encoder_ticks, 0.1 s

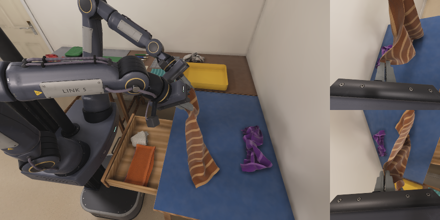R joints -36 19 -14 90 -10 38 117, 559 -46 1229, 59 33 -74, -80 17 -57, 2. L joints -7 14 1 107 15 14 -104, 565 127 1167, 70 -39 -59, -69 -18 -70, 2. Torso joints 573. Base. Camera 550 -405 1589, -13 68 -72, 99 14 -5
1640,2259,1885,3069,1936,2477,3374,2,1966,2205,2058,3262,2224,2204,870,2,573,0,0,2048

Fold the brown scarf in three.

1639,2220,1889,3089,1928,2478,3351,0,1944,2172,2051,3241,2195,2267,883,4,573,0,0,2048
